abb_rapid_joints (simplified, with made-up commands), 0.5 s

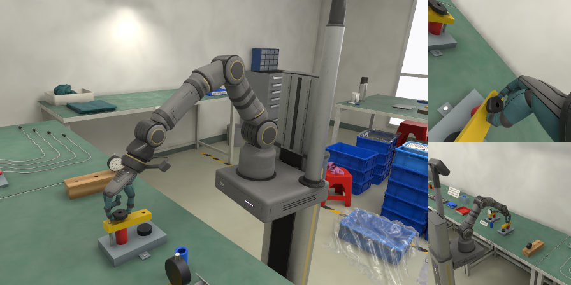R joints 1 28 11 97 -8 19 3, 582 93 910, -1 0 -100, 98 19 -1, 20, tips 11 16 104, 13 60 105, 6 37 57. Torso joints 510. Base. Camera 744 762 1324, -52 -79 -32, -84 54 3
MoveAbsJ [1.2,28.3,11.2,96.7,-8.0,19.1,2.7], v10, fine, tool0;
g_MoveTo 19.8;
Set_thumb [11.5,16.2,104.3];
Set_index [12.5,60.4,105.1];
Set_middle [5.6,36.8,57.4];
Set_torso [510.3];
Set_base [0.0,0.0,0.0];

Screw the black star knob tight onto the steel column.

MoveAbsJ [-43.0,41.9,-33.3,81.0,-16.8,49.6,79.4], v400, fine, tool0;
g_MoveTo 4.6;
Set_thumb [13.6,32.3,101.2];
Set_index [14.6,44.6,101.0];
Set_middle [5.6,36.7,54.9];
Set_base [-0.1,-0.1,0.0];
